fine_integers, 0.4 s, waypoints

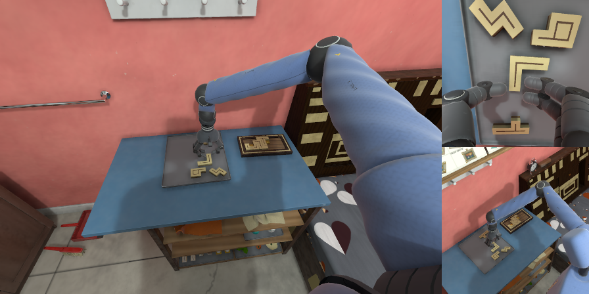R 830 -107 37, 4 2 -100, 7 100 2, 29, tips 0 -27 159, 15 25 161, -15 25 160. Base. Camera 139 -23 733, 71 -16 -68, -22 -98 0
82972,-10719,3744,1157,31003,316,2915,0,-2680,15880,1517,2484,16051,-1517,2485,16049,0,0,0

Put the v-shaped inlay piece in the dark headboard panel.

82965,-10587,3606,1159,31409,172,2950,0,-2696,15884,1517,2567,16042,-1517,2568,16041,28,10,5
